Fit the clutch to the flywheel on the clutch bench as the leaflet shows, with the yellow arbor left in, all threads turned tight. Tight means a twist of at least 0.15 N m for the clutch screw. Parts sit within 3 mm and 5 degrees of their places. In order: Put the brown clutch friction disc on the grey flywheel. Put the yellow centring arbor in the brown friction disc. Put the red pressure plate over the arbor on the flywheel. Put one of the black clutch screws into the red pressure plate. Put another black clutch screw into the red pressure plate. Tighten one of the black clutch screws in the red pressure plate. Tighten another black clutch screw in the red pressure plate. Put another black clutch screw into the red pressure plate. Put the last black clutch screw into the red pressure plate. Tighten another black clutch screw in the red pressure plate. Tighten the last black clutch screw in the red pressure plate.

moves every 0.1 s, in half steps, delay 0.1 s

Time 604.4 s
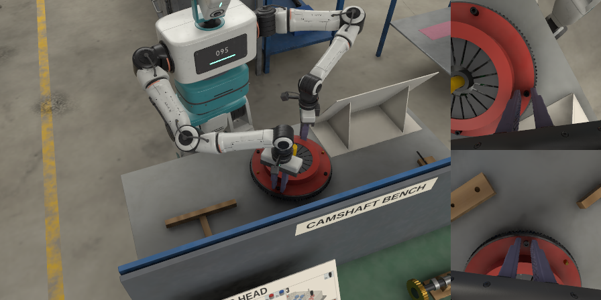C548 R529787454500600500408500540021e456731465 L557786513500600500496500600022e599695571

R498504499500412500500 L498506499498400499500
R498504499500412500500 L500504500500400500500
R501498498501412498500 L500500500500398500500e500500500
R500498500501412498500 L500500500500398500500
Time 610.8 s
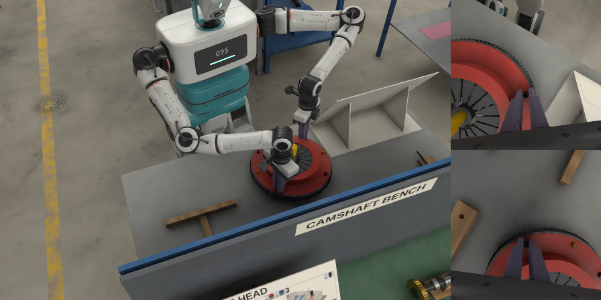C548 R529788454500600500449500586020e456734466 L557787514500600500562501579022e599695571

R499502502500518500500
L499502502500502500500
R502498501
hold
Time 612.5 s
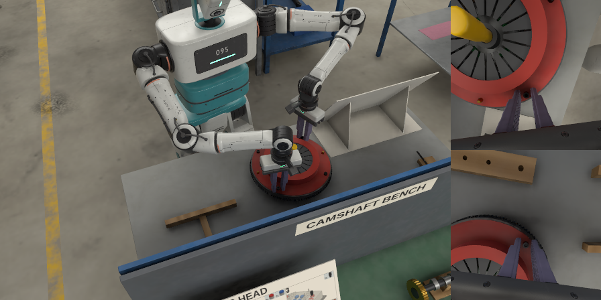C548 R529788454500600500404500472021e455728463 L557787514500600500426500568022e599696571

R500500500501418498500 L500500500499408502500
R500500500501448498500 L498500499499442502500
R500498500500482500500 L500500500500480500500
hold
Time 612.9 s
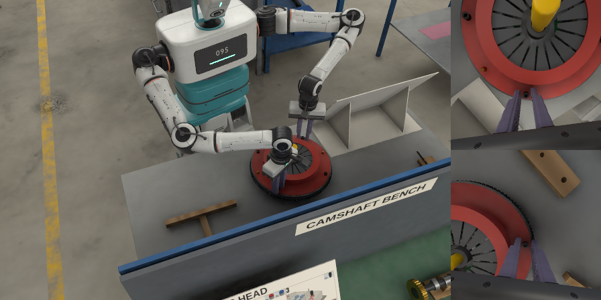C548 R528788453500600500433500425021e454726461 L557787514500600499401500511022e599698572

R500500500500500500478 L500500500500500500478
hold
hold
hold
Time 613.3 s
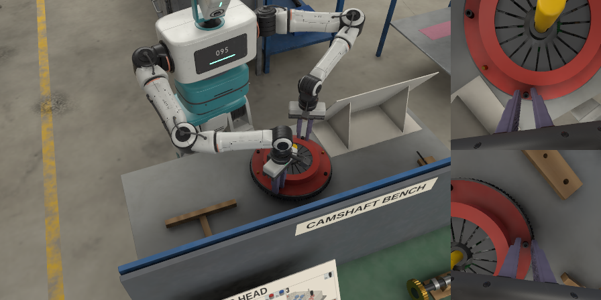C548 R528787454500600500435500424021e454726461 L557787514500600500400500510021e599698572

hold
hold
R500500500500508500500 L500500500500508500500
R500500500500538500500 L500500500500542500500e499494498
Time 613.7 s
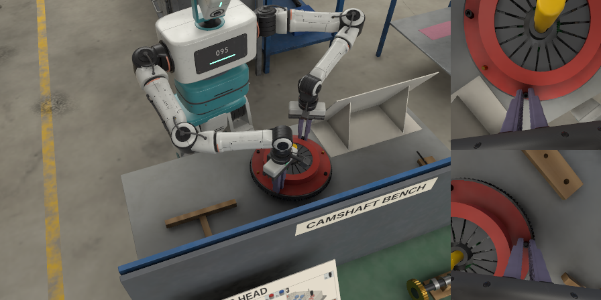C548 R529787454500600500434500424012e454726461 L557787514500600499400500510012e599698572

R500500500500570500500 L500500500501580498500
R500500500500586500500 L500500500501598498500
R498500499500590500500 L500500500500600500500e499490496
R498500499500588500500e505512512 L502500501500600500500
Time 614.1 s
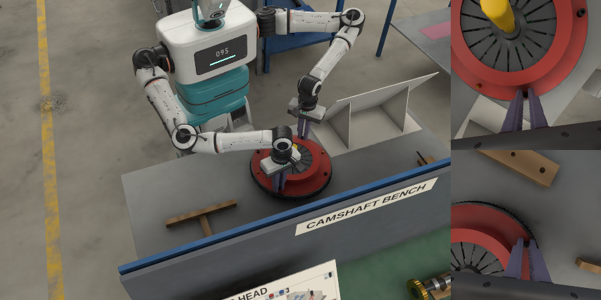C548 R529787454500600500408500461012e454728462 L557787514500600500418500557012e599697572

R498500499499588502500 L502500501500602500500
R498500499501590502500 L502500501500600500500
R498500499502590501500 L502500501501600498500e499490496
R498500499500588500500 L502500499501600498500
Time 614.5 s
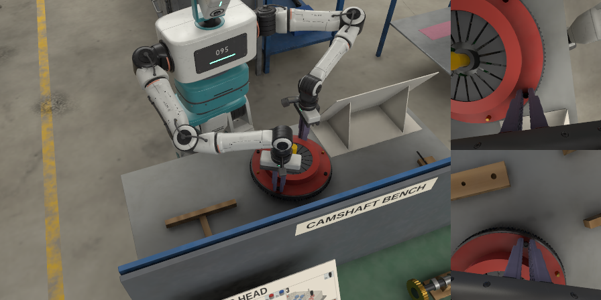C548 R529788454500600500404500528012e455730464 L557787514499600500481500598012e599696572

R498500499499588502510 L502500499501600498510
R498500499499590502500 L502500499500600500500
R498500499499584502500 L502500499500594500500e499492498
R498500499499550502500 L501500498499558498500
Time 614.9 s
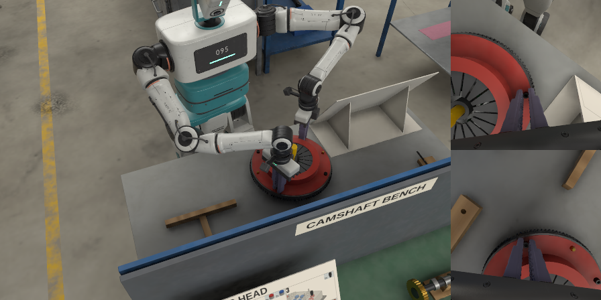C548 R529788454500600500443500582012e456733466 L557787514499600500554500584012e599695571

R502500501500516500500 L500500500499520498500
L499500502500504500500
hold
hold
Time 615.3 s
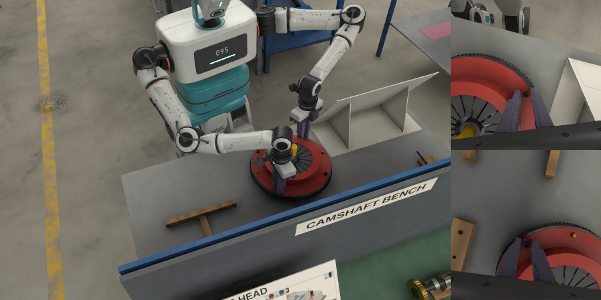C548 R529787453500600500463500593022e456734467 L557788514500600499575500567022e599694571

hold
R500500500500462500500 L500500500500456500500
R500500500500424500500 L500500500500414500500
R500500500500412500500 L500500500500400500500
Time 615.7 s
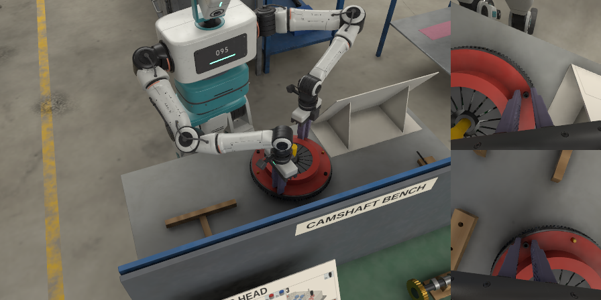C548 R529788454500600500445500583022e456734467 L557788514500600500557500582022e599694571

R498500499500412500500 L501500498500400500500e501498498
R500500500502412501500e497490495 L500500500499400502500
R500500500500412500500 L500500500499400502500
R499500502501410498500 L500500500500400500500
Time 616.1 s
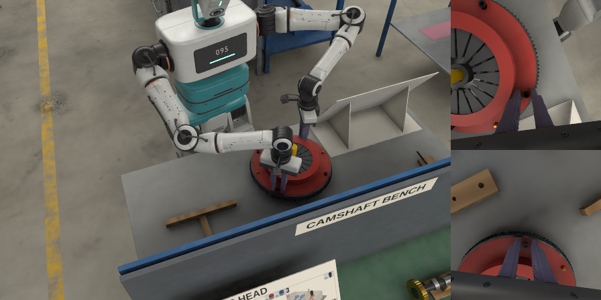C548 R528788454500600500405499531022e455730465 L557788514500600500485500599022e599695571

R500498500501410498500 L500498500500400500500e500500500
R500500500500412500500 L500500500500398500500
R501500498500412500500 L500502500500398500500
R501500498500412500500 L500502500500400500500
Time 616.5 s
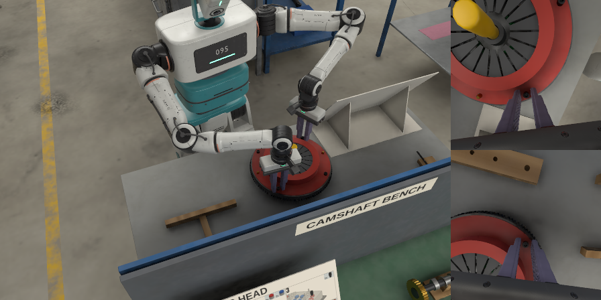C548 R528788454500600500407500464022e454727463 L557787514500600500420500560022e599696572

R500500500500418500500 L500498500500408500500e500500500
R499500502500448500500e501498498 L500498500500442500500
R500500500
hold
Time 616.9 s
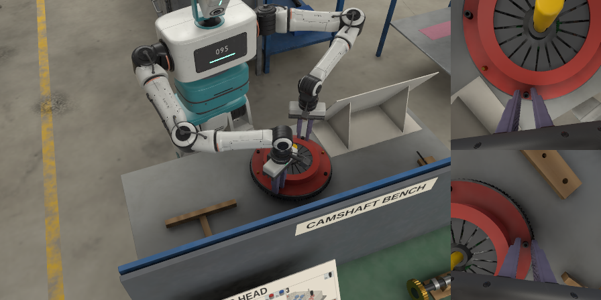C548 R528788454500600500434500425022e454725462 L557788514500600500401500510022e599697572

R502498501500500500478 L500500500500500500478
hold
R500500500
hold
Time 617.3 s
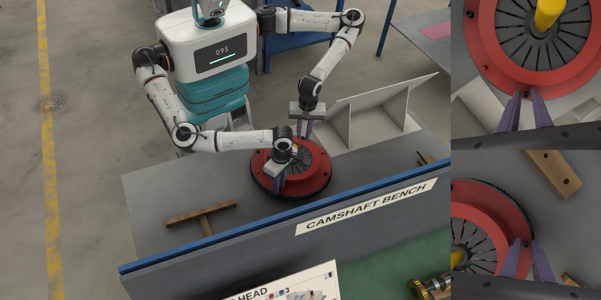C548 R529788454500600500434500424022e454725462 L557788514500600500400500510022e599698572

hold
hold
R500500500500508500500 L500500500498506499500
R500500500500538500500 L500500500498542499500
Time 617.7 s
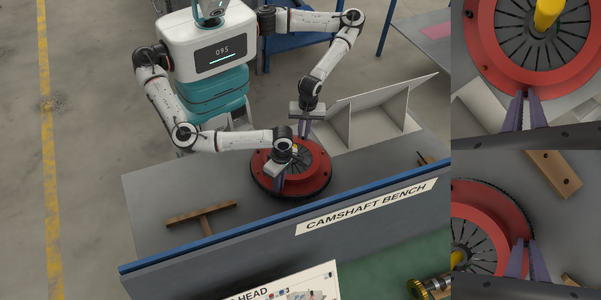C548 R529788454500600500434500425012e454725462 L557788514500600500401500511012e599698572

R500500500500570500500 L500500500500582500500e499494498
R500500500500586500500 L500500500501598498500
R498500499500588500500 L500500500501600498500
R498500499500590500500 L500500500500600500500e499492498
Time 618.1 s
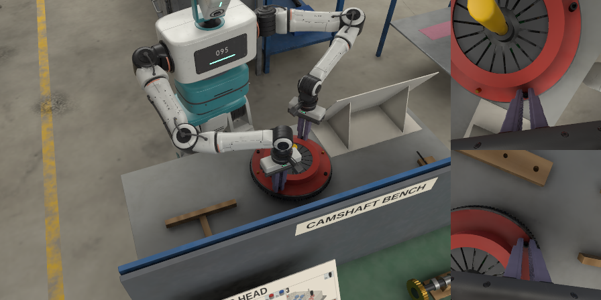C548 R529788454500600500405500469012e455728462 L557788514500600499424501565012e599697572

R498500499500590500500 L500500500500600500500
R498500499500588500500 L502500501501600498500
R498500499500588500500 L502500501501600498500e499492496
R498500499500590500500 L502500501501602498500
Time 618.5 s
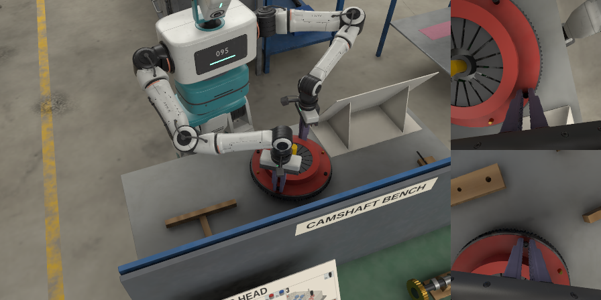C548 R529788454500600500406500535012e455731464 L557788514500600499490501600012e599696572

R498500499499590502510 L501500498501602498510
R498500499501588502500e508518515 L501498498500600500500
R498500499502582501500 L501498498500592500500
R498500499500552500500 L501498498500558500500
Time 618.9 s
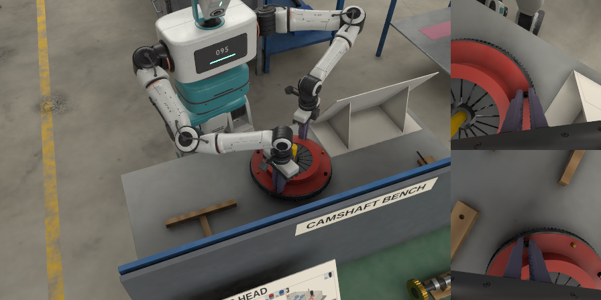C548 R529788454500600501449500586013e456733466 L557788514500600500562501579012e599695571

L500500500
hold
L499500502500500500500
hold
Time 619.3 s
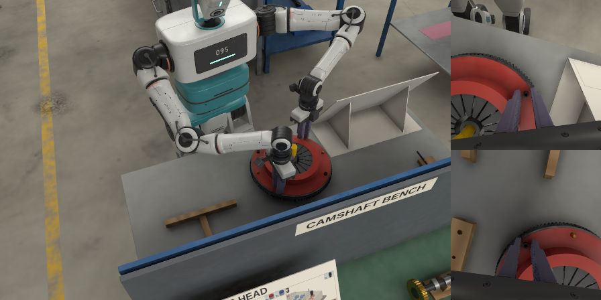C548 R528788454500600500463500593022e456735467 L557788514500600500574500567022e599695571

L500500500
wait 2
R500500500500462500500 L500500500500458500500e499496498
R500500500500424500500 L500500500500414500500
R500500500500412500500 L500500500500400500500
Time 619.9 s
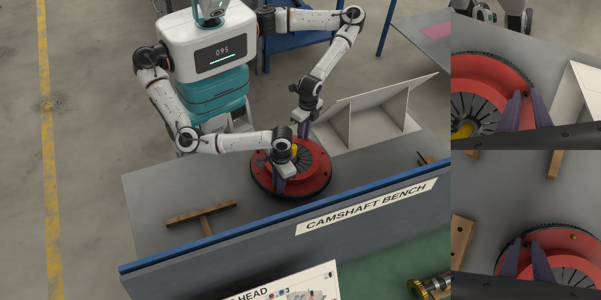C548 R529788454500600500452500588022e456734467 L557788514500600500565500576022e599694571

R500498500500412500500 L500500500500400500500
R498500499500412500500 L500500500500400500500e500502500
R501500498500412500500 L500500500500398500500
R500500500500412500500 L500500500500398500500
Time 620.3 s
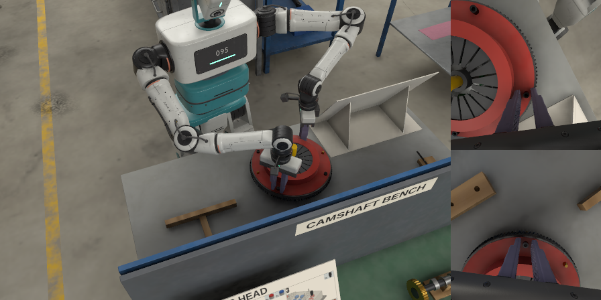C548 R528788454500600500408500539022e455731464 L557788514500600500494500600022e599695571

R500500500500412500500 L499500502500400500500e501504502
R500500500501410498500 L500500500500400500500
R500500500501410498500 L500500500500400500500
R500500500500412500500 L500502500500400500500e501500502
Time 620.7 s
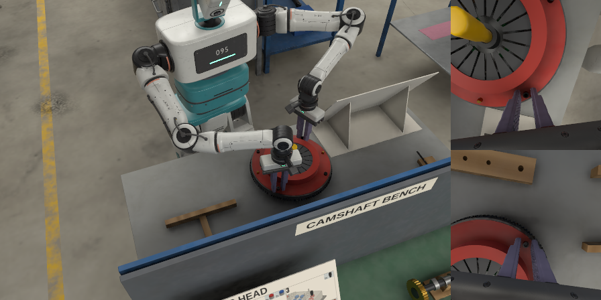C548 R528787454500600500404500472022e454727462 L557787514500600500426500568022e599696572

R500498500500418500500 L501500498498406499500
R500500500500448500500 L501498498498442499500
L500500500500480500500
hold
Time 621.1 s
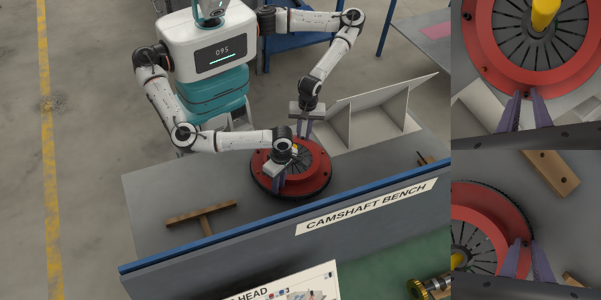C548 R528788454500600500434500425022e454725461 L557787514500600500401500511022e599697572

R500500500500502500478 L500500500500500500478
hold
hold
hold
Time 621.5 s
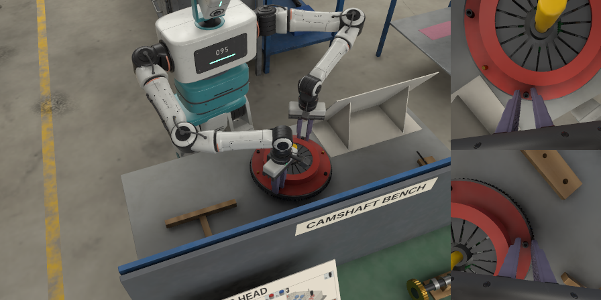C548 R528788453500600500434500425022e454725461 L557788514500600500400500509019e599697572

hold
hold
R500500500500506500500 L500500500500508500500
R500500500500536500500 L500500500500544500500
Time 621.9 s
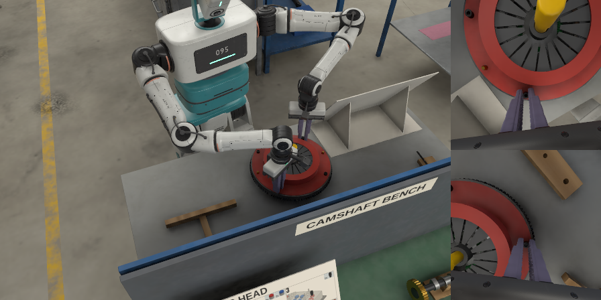C548 R529788454500600500434500425011e454725461 L557788514500600500400500510012e599697572

R500500500500570500500e502518509 L500500500500580500500
R498500499500586500500 L500500500500596500500
R498500499500590500500 L500500500500600500500e499494498
R498500499502590501500 L502500501500602500500
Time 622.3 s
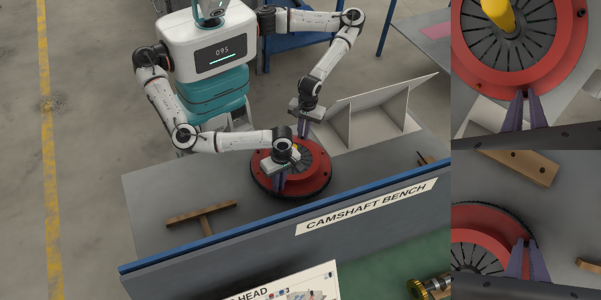C548 R529788454500600500408500461011e454728462 L557788514500600500418500557012e599697572

R498500499502588501500 L502500501500602500500
R498500499499588502500 L502500501501600498500e501490498
R498500499499588502500 L502500501501600498500
R498500499499590502500 L502500499501600498500
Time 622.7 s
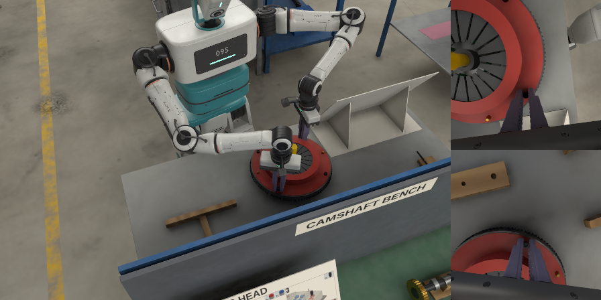C548 R529788454500600500404500527011e455731464 L557788514500600500481500598012e599696572

R498500499499590502510 L502500499500600500510
R498500499500588500500 L501500498500600500500e499488496
R498500499500582500500 L501500498499594498500
R500500500502552501500 L501500498499558498500
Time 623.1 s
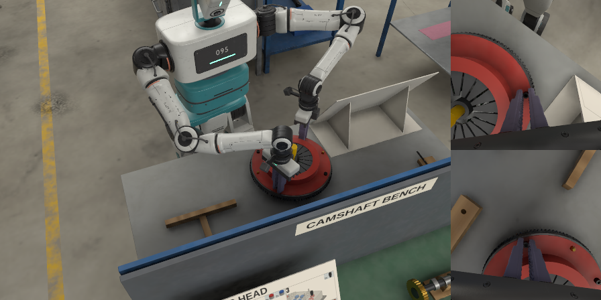C548 R529788454500600500442500582019e455733466 L557788514499600500554500584012e599694571

L501500498500520500500
hold
L499498502
hold
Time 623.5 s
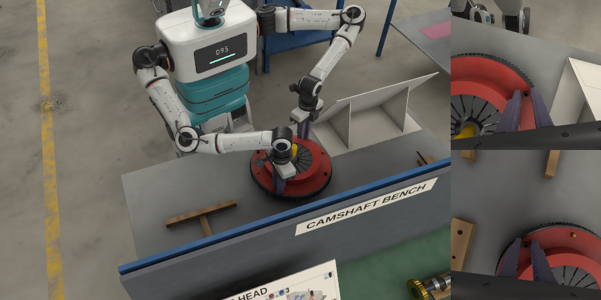C548 R529788454500600501463499593021e456734467 L557788513500600500574500567022e599694571

R500500500 L500500500
hold
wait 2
R500500500500462500500 L500500500500458500500
R500500500500424500500 L500500500500414500500
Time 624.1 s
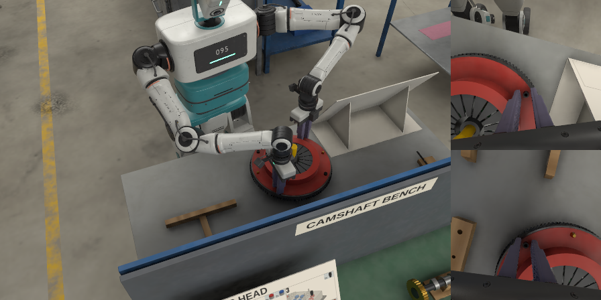C548 R529788454500600501462500593021e456734467 L557787514500600500574500567022e599694571

R500500500500412500500 L500500500500400500500
R500500500500412500500e496492493 L500500500500400500500e499502502
R500500500500412500500 L500500500500400500500
R500498500500412500500 L500500500500400500500
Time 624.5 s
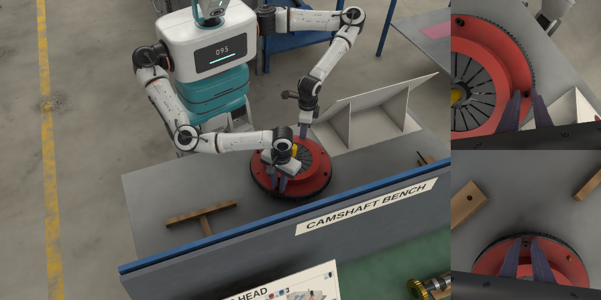C548 R529788454500600501415499553021e455731465 L557788514500600500513500599022e599695571

R500498500501412498500 L500500500499400502500e501502504
R500500500501412498500 L502500501498400501500
R501500498500410500500 L500500500500398500500
R500500500500410500500 L500500500500398500500
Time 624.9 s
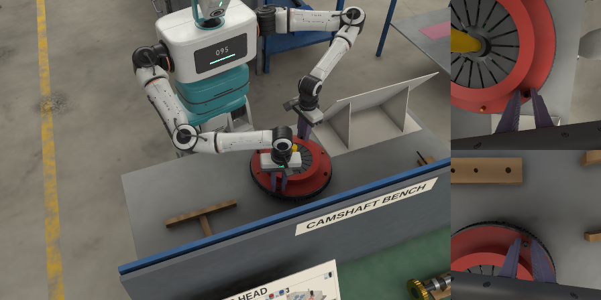C548 R529787454500600500401500489021e454728463 L557787514500600499441500581022e599696572

R500500500501412498500 L500500500500400500500e500502500
R500500500501418498500 L500500500500408500500
R500500500500448500500 L498500499500442500500
R500500500
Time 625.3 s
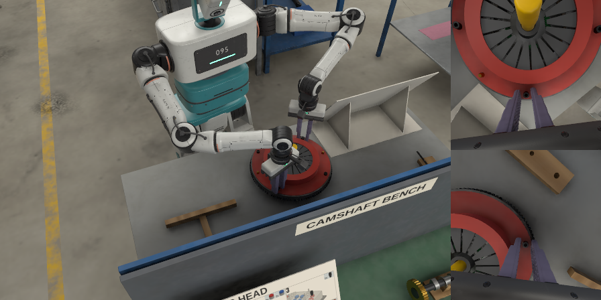C548 R528788454500600500429500430021e454725461 L557787514500600500402500519022e599697572

L500500500
R500500500500500500478 L500500500500500500478
R500500500
hold
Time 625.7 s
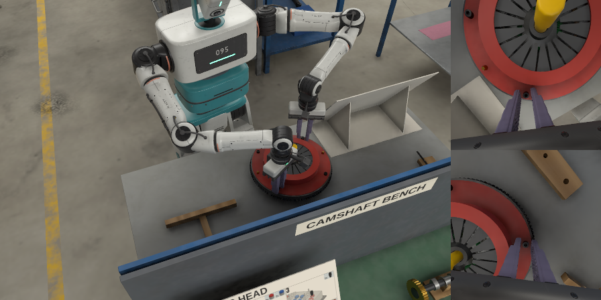C548 R528788454500600500434500424021e454725461 L557788514500600500400500510022e599697572

hold
hold
hold
R500500500500508500500 L500500500500508500500
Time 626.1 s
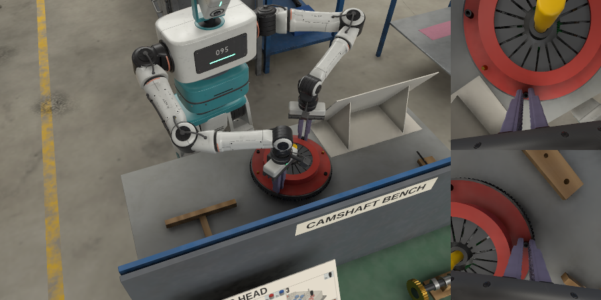C548 R529788454500600500435500424012e454725461 L557788514500600500400500510012e599697572

R500500500500538500500 L500500500500542500500
R500500500500570500500 L500500500500580500500
R500500500500586500500e502518509 L500500500500598500500e499490498
R500500500500590500500 L500500500500600500500
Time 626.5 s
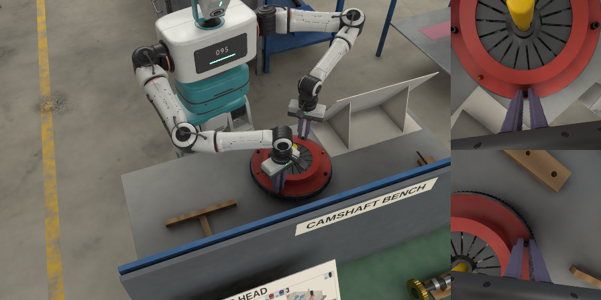C548 R529788454500600500416500446012e454726462 L557788514500600500409500541012e599697572

R498500499500590500500 L502500501500600500500
R498500499500588500500 L502500501500600500500
R498500499499588502500 L502500501501600498500e499492496
R498500499499588502500 L502500501501602498500
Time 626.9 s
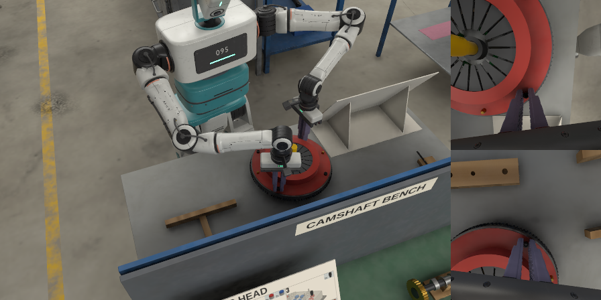C548 R529788454500600500401500511012e454729463 L557788514499600500462500593012e599696572

R498500499500590500500 L502500499500602500500
R498500499500590500510 L502500499500600500510
R498500499501588502500 L502500499499600498500e499492498
R498500499501582502500 L502500499499594498500
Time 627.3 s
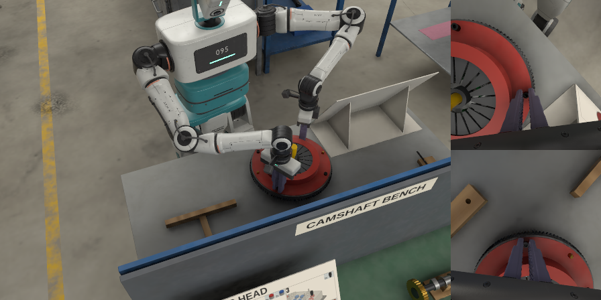C548 R529788454501600500430500571012e455732465 L557788514499600500538500593012e599695571

R500500500500552500500 L501500498500558500500
L500500500
L499500502500502500500
hold
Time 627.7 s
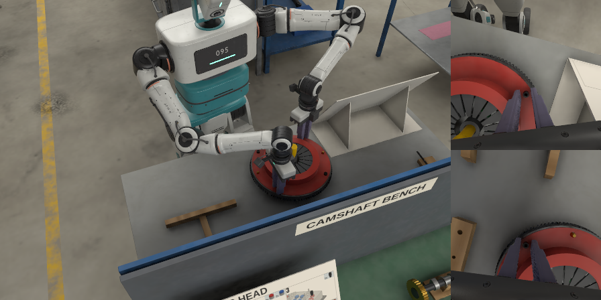C548 R528788454500600500463500593022e456734466 L557788514500600500574500567022e599694571

L500500500
hold
hold
R500500500500462500500 L500500500500458500500
R500500500500424500500 L500500500500416500500e501500502
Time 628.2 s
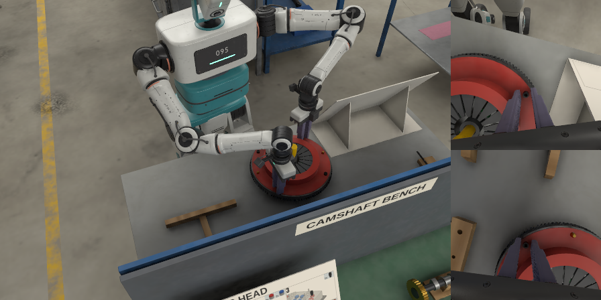C548 R529788454500600500459500591022e456734466 L557788514500600500571500570022e599694571

R501498498500412500500 L500500500500400500500
R500498500500412500500 L500498500500398500500
R500500500500412500500 L500500500500400500500
R500500500500412500500 L500500500500400500500e500502500
